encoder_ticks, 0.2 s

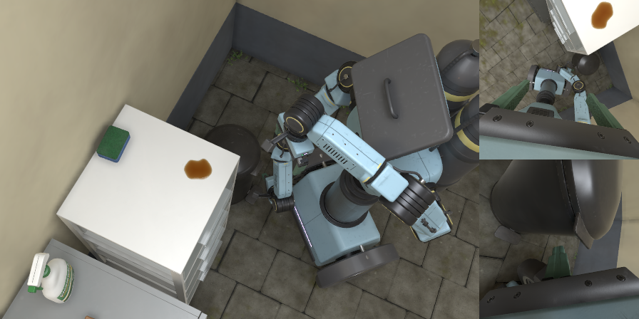R joints 36 2 -121 48 -133 89 84, 245 -226 317, -3 -78 -63, 0 -63 78, 0. L joints 150 -2 -115 66 -26 98 -122, 355 -38 1095, 0 0 -100, 0 -100 0, 110. Torso joints 64. Camera 741 375 2312, -20 -33 -92, -94 35 8
2462,2076,669,2594,535,3057,3005,0,3757,2028,742,2801,1748,3162,663,110,64

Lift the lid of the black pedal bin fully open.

2476,2093,673,2600,540,3051,2993,0,3757,2028,741,2801,1748,3161,663,110,64
